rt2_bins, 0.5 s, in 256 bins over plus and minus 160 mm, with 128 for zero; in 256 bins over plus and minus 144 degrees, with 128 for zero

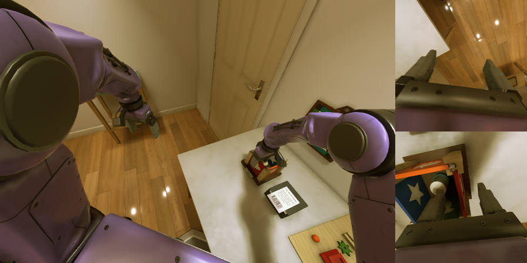R 542 -172 119, -1 0 -100, -64 77 0, 64. L 400 330 329, 0 0 -100, 0 100 0, 94. Base. Camera 126 24 714, 65 20 -74, 30 -95 0

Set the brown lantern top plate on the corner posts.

0 100 93 176 128 128 128 82 128 128 128 128 128 128 0 128 128 128
